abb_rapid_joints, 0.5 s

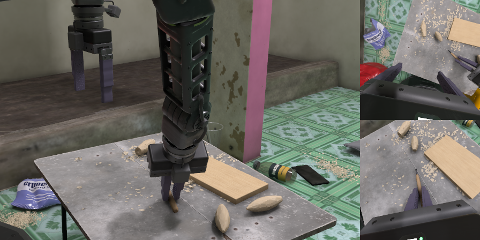R joints 24 65 15 95 -26 11 -59, 555 -105 310, 21 42 -88, 89 -46 -1, 13. L joints -26 40 -21 104 -10 41 18, 507 119 495, 0 0 -100, 0 -100 0, 110. Torso joints 209. Camera 11 -761 785, 62 71 -34, 76 -65 1
T_ROB_R: MoveAbsJ [24.0,65.3,15.2,95.0,-25.6,11.5,-58.6], vmax, fine, tool0;
T_ROB_R: g_MoveTo 12.9;
T_ROB_L: MoveAbsJ [-26.3,40.4,-20.5,104.2,-10.1,41.3,17.8], vmax, fine, tool0;
T_ROB_L: g_MoveTo 110.0;
Set_torso [208.9];

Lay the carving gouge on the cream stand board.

T_ROB_R: MoveAbsJ [24.0,64.7,15.8,94.2,-25.5,12.9,-58.6], vmax, fine, tool0;
T_ROB_R: g_MoveTo 0.0;
